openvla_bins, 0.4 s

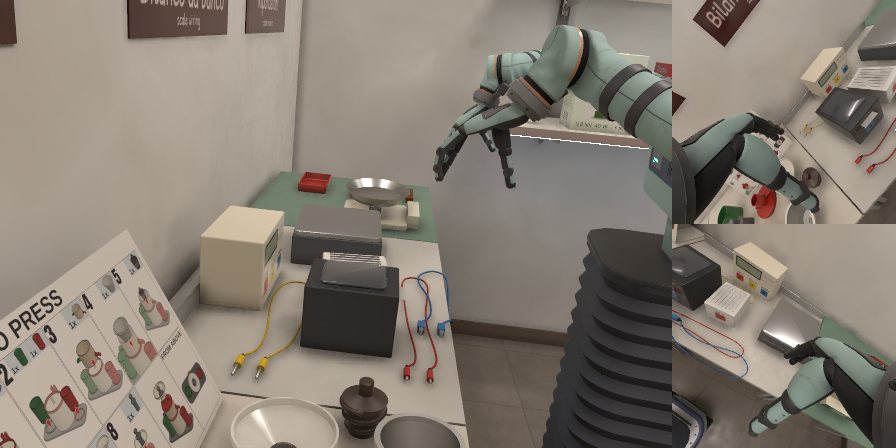R 323 -173 1466, 17 98 5, -95 15 28, 81, tips 13 -10 103, 18 89 104, 3 90 105. L 201 -68 883, -8 94 32, 97 15 -19, 81, tips 13 10 103, 18 -89 104, 3 -90 105. Base. Camera 574, 8 -95 -31

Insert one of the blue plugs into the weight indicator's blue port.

128 128 133 127 128 128 255 128 128 128 128 128 128 128 128 128 128 125 132 127 128 128 255 128 128 128 128 128 128 128 128 128 145 53 149
